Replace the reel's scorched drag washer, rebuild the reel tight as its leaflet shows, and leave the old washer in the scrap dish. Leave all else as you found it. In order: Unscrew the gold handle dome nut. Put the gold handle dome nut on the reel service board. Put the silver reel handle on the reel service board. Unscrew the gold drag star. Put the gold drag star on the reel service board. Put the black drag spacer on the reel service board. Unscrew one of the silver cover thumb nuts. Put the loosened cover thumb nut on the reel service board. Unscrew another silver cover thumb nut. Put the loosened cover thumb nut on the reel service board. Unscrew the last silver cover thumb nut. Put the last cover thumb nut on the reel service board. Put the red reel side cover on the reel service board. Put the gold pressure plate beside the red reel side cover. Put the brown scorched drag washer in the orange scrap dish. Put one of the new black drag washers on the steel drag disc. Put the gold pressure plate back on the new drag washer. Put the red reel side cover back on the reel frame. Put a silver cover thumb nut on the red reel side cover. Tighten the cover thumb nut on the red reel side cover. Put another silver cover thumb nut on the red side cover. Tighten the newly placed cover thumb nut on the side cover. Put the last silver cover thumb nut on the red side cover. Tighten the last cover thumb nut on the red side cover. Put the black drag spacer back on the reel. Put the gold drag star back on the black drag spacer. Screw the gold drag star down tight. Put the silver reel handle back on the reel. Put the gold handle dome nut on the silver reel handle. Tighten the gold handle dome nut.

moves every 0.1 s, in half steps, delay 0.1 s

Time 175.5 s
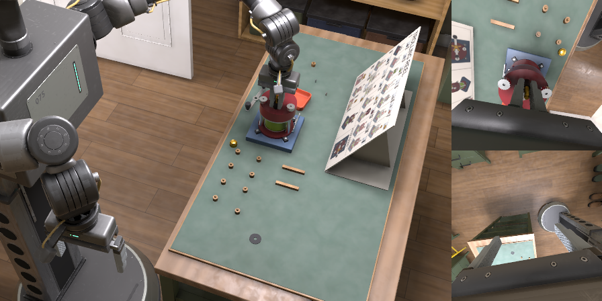C549 R442746389500600500403500526110e379674386 L541819566500600500405500533013e499728605

L500498500
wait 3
L500478500
L500456500
L498436499e491458500
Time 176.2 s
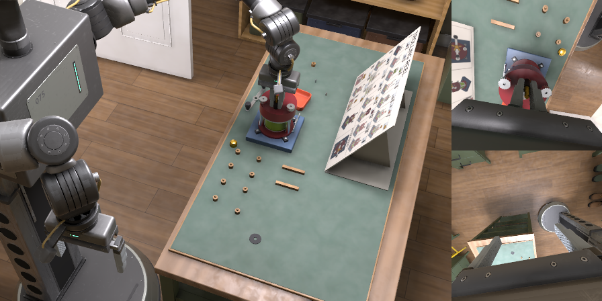C549 R442746389500600500403500526110e379674386 L541817566500600500405500533013e499726606

L498430499
L498434499500502500500
L495448497500508500500
L477476487502528501500
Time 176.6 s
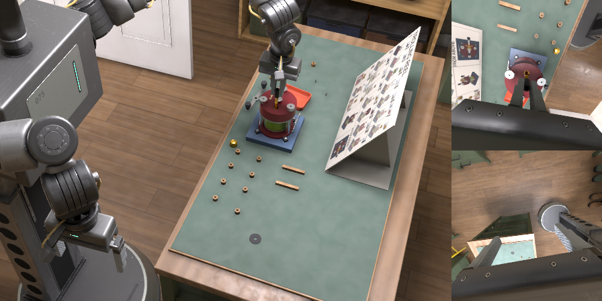C549 R442746389500600500404500526110e379674385 L540805565500600499406500533013e497720606

L455502474502554501500
L433528459500582500500
L420546450500600500500e502506501
L414560448500610500500e508510488
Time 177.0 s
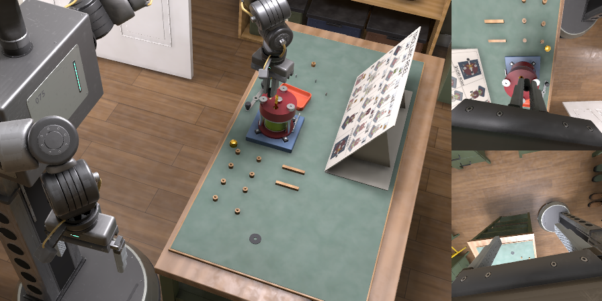C549 R442746389500600500403500526110e379674385 L531805559500600500428500569013e496718606

L418566449499612502500
L422572454499612502500
L428580456499612502500
L435588460500612500500
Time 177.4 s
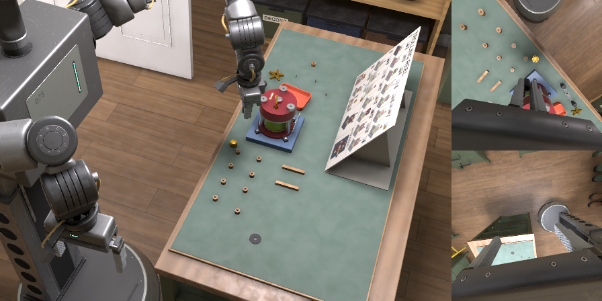C549 R442746389500600500403500526110e379674386 L516817551500600500488500599013e499721603

L441594465498612499500e524566465
L454598471497610501500
L468598480499602502500
L485586490500572500500e510572483
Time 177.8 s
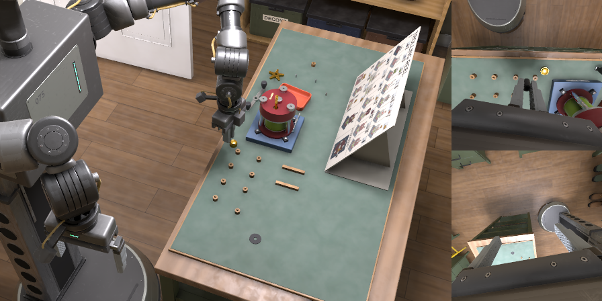C549 R442746389500600500403500526110e379674386 L505835543500600500560500580013e504733595

L493570497498542499500e504566495
L499546502498518499500e498544504
L499526502e499524502
hold
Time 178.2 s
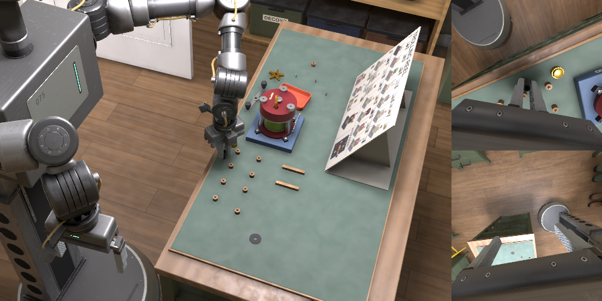C549 R442746389500600500403500526110e379674386 L502850542500600500585500553013e505746592

L498504499500500500511
hold
hold
hold
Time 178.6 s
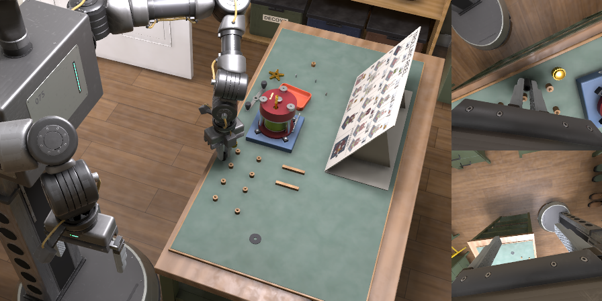C549 R442746389500600500403500526110e379674386 L502851542500600500585500553020e505747592

hold
hold
hold
L500476500
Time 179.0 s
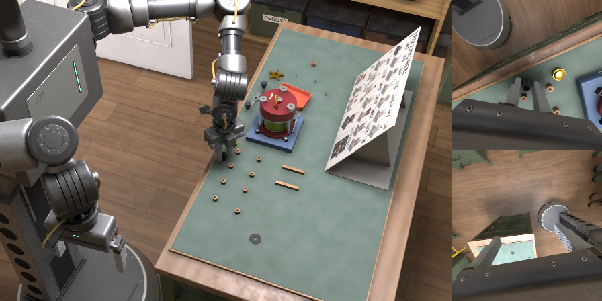C549 R442746389500600500403500526110e379674386 L502851542500600500585500553024e505747592

L502448501500504500503
L508412506500516500500
L514392513500530500504
L531380528500540500500e478412541
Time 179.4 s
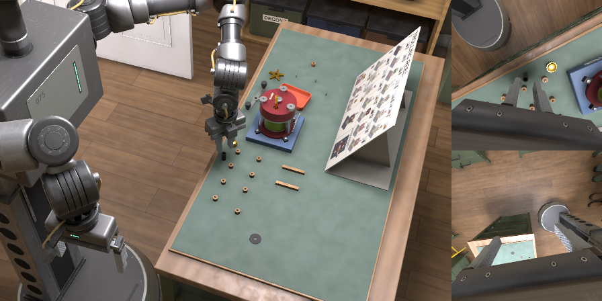C549 R442746389500600500403500526110e379674386 L503839543500600500588500547028e504741595

L544384543502542501500
L563394559502544501500
L573408569500544500504
L583424576500544500500
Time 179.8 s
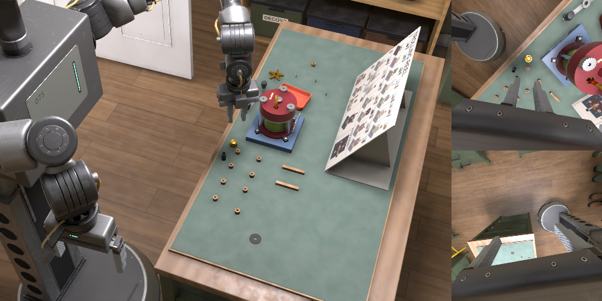C549 R442746389500600500403500526110e379674386 L513817552500600500598500519032e499725604

L588436580500544500500
L594450585501544498500e481474522
L595462588501542498500e489478508
L592480585503536499500
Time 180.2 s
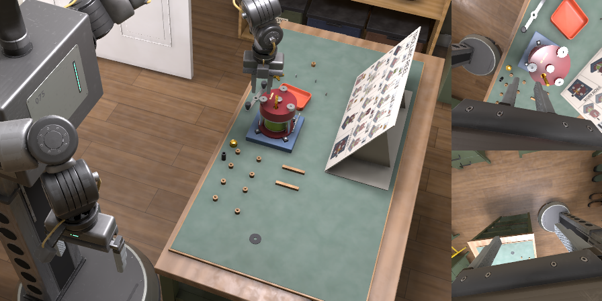C549 R442745389500600500403500526110e379674386 L533804571500600499599500486032e493717613

L582496578503528499500
L563514559503518499500
L539524534
L517520515
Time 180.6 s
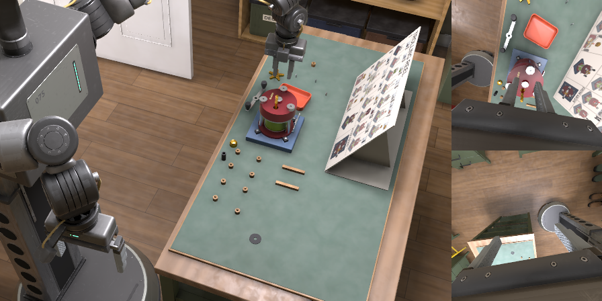C549 R442746389500600500403500526110e379674385 L546805583500600500596500472032e494718611

L505510504
hold
hold
hold
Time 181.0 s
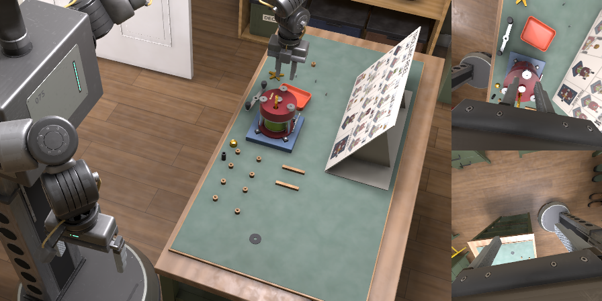C549 R442746389500600500403500526110e379674385 L547806583500600500596500472032e495719611

L500520500
L500542500
L500560500
L501562498
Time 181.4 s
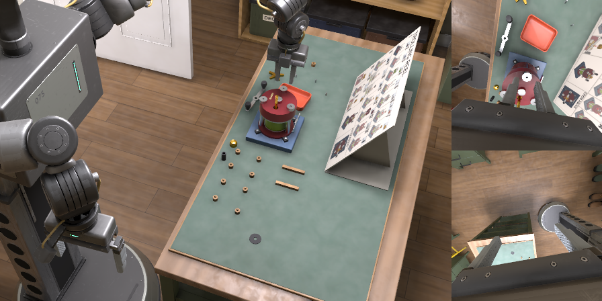C549 R442746389500600500403500526110e379674385 L547811583500600500596500472032e495721611

L500550500
L498534499
L500516500
hold
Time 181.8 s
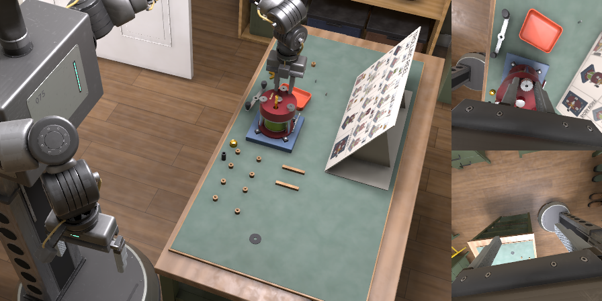C549 R442746389500600500403500526110e379674385 L547820583500600500596500472032e497727610

hold
hold
L500500500500500500481
hold
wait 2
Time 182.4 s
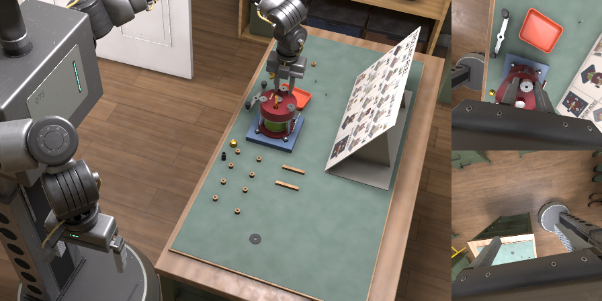C549 R442746389500600500403500526110e379674385 L547821583500600500596500472023e497727610

hold
hold
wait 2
L500498500500454500500
L500498500498406499500
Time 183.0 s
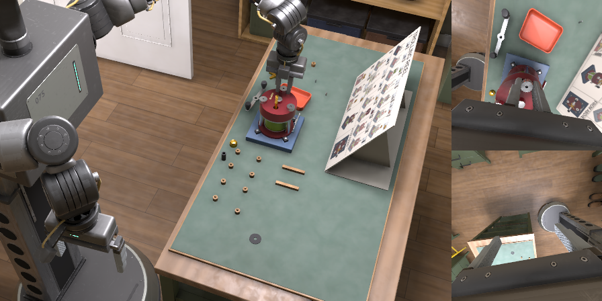C549 R442746389500600500403500526110e379674385 L547821583500600500597500474022e497727610

L500498500498380499500
L500498500500380500500
L500498500500380500500
L500498500500378500500
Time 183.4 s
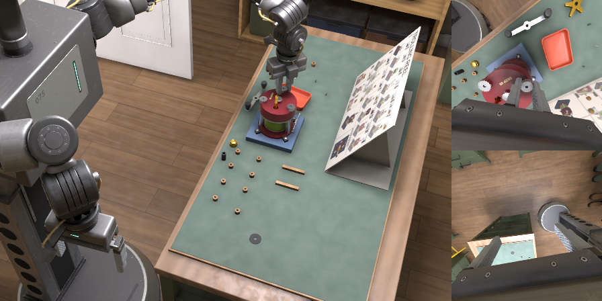C549 R442746389500600500403500526110e379674385 L547821583500600500586500551022e497731612

L500498500500378500500e498504504
L500498500500378500500
L500498500500380500500e500500500
L500498500500378500500e501498498
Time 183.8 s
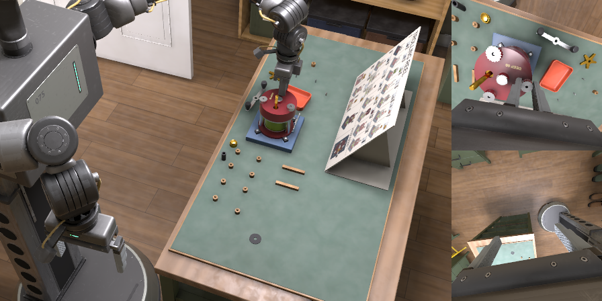C549 R442746389500600500403500526110e379674386 L547821583500600500519500598022e497733612

L500498500500380500500
L500498500500378500500e502498496
L500498500500376500500
L500498500500378500500e502496496
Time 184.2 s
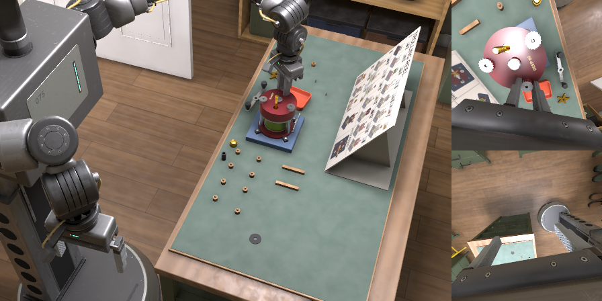C549 R442745389500600500403500526110e379674385 L547821583500600500440500580022e497733612

L500498500500378500500e501498498
L500498500500378500500e501498498
L500498500500378500500e501498498
L500498500500378500500
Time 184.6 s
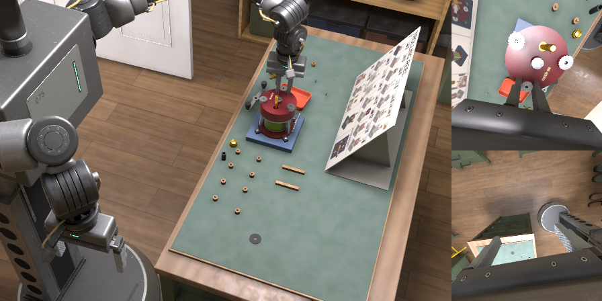C549 R442746389500600500403500526110e379674385 L547821583500600500400500498022e497733612

L500498500500378500500e501498498
L500498500500378500500e501498498
L500498500500378500500e497492501
L500498500500378500500
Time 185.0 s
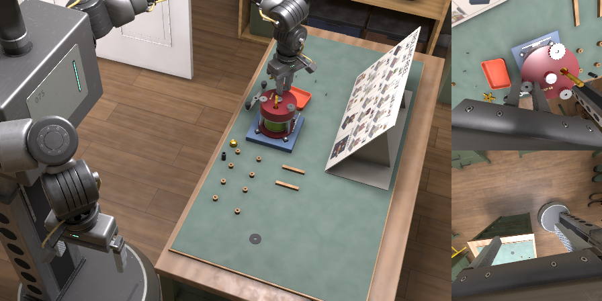C549 R442746389500600500403500526110e379674385 L547821583500600500434500425022e497733612

L500498500500378500500e500502500
L500498500500378500500e501496498
L500498500500378500500
L498498499500384500510
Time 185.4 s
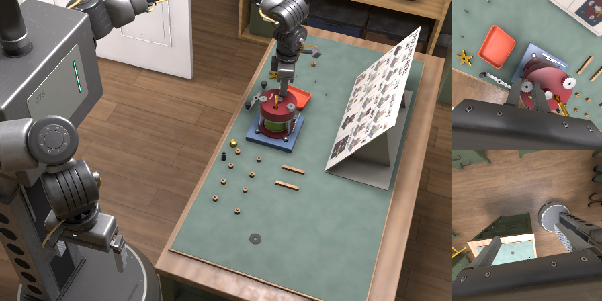C549 R442745389500600500403500526110e379674386 L547821583500600500501500400022e497733612

L498498499500424500500e498502504
hold
L500500500500494500500
L500500500
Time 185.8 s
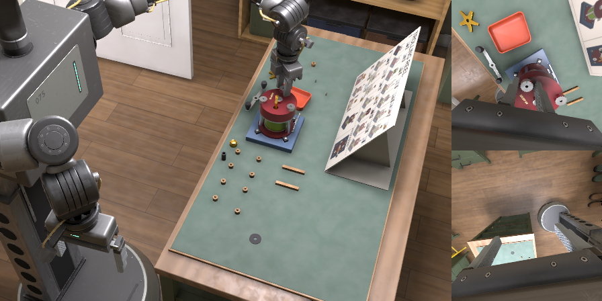C549 R442746389500600500403500526110e379674385 L547820583500600500544500410032e497734612

hold
hold
L500500500
L500500500500508500500
L498500499500550500500
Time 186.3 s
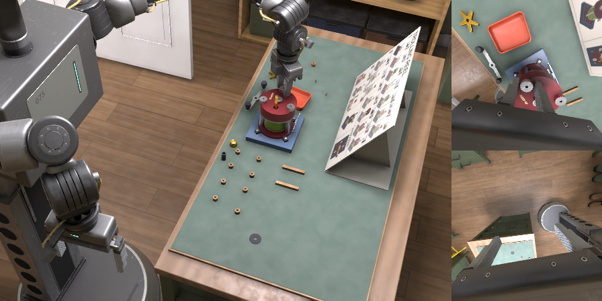C549 R442746389500600500403500526110e379674385 L547820583500600500544500410032e497734612

L500498500500594500500
L500498500500620500500
L500500500500626500500e500484496
L498500499500628500500
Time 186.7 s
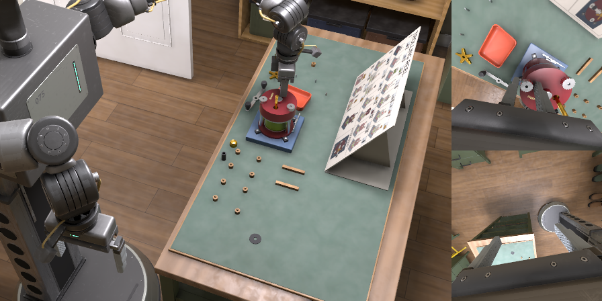C549 R442746389500600500403500526110e379674385 L547820583500600500483500401032e497732612

L500500500500628500500e498476495
L500500500500626500500
L500500500500628500500e499490497
L498498499500628500500
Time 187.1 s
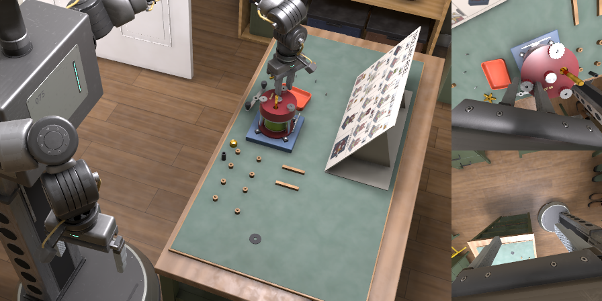C549 R442746389500600500403500526110e379674385 L547820583500600500413500450032e497728611

L500500500500626500500e499502502
L500500500500626500500
L499500502500626500500e498502504
L500498500500628500500e498502504
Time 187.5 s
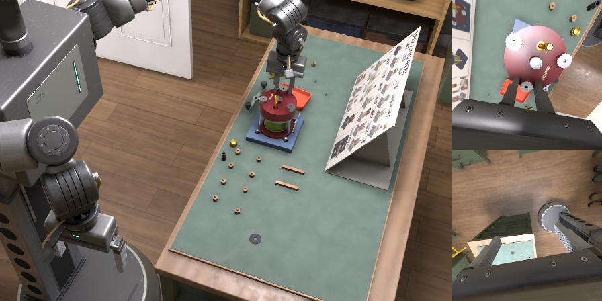C549 R442746389500600500403500526110e379674386 L547821583500600500406500535032e497728611

L500500500500626500500
L500500500500628500500e500500500
L500500500500628500500
L499500502500628500500e498500504
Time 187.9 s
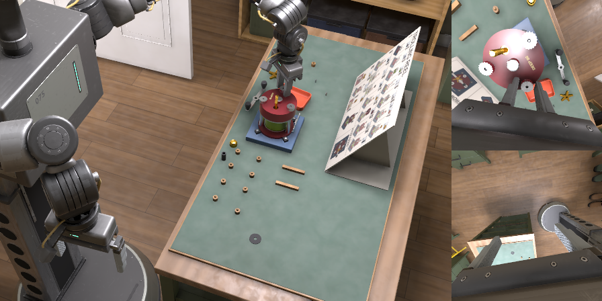C549 R442746389500600500403500526110e379674386 L547820583500600500467500594032e497728610

L500500500498628499500e497502505
L500500500498628499500e497504507
L500500500500628500500e499504502
L500498500501628498500
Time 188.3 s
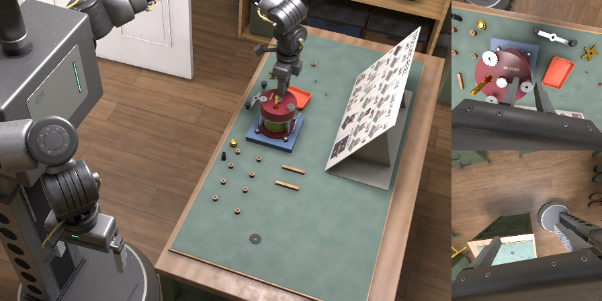C549 R442746389500600500403500526110e379674385 L547820583500600499551501586032e497728611

L500500500500626500500e500500500
L501500498500626500500
L500500500500626500500e499502502
L500498500500628500500
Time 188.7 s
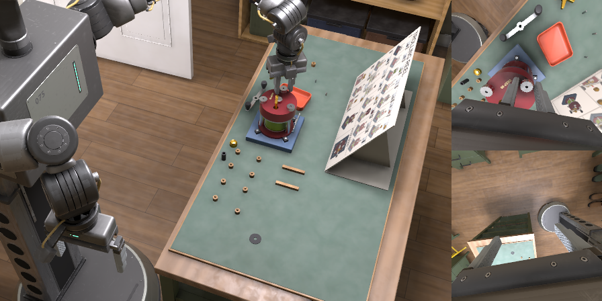C549 R442746389500600500403500526110e379674386 L547820583500600500600500505032e497728611

L497500501500620500481
L500500500500578500500
L500500500500532500500
L500498500500506500500
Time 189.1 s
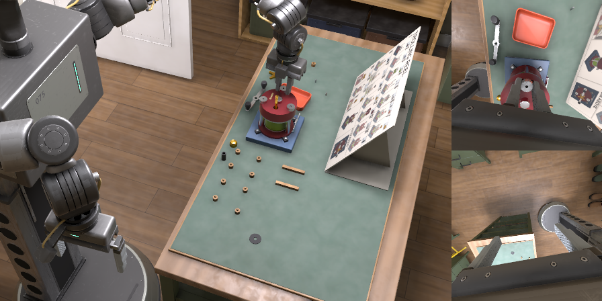C549 R442746389500600500403500526110e379674386 L547821583500600500587500451022e497727610

hold
hold
hold
hold
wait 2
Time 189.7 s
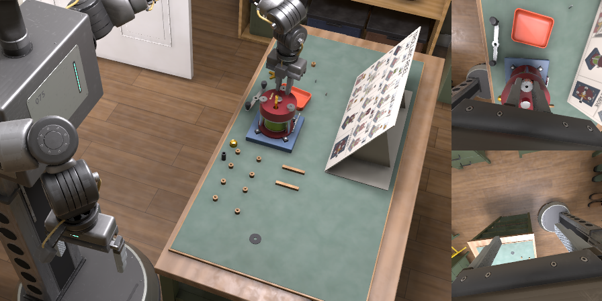C549 R442746389500600500403500526110e379674386 L547821583500600500587500450022e497727610

L500498500500452500500
L500498500500404500500
L500498500500376500500
L499498502500374500500
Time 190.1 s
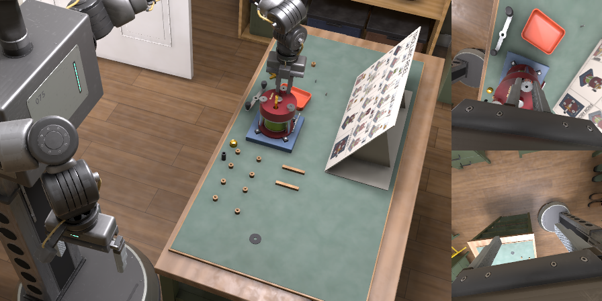C549 R442746389500600500403500526110e379674386 L547820583500600500599500490022e497728611

L499498502500374500500
L500498500500374500500
L500498500500372500500
L500498500500372500500e500500500
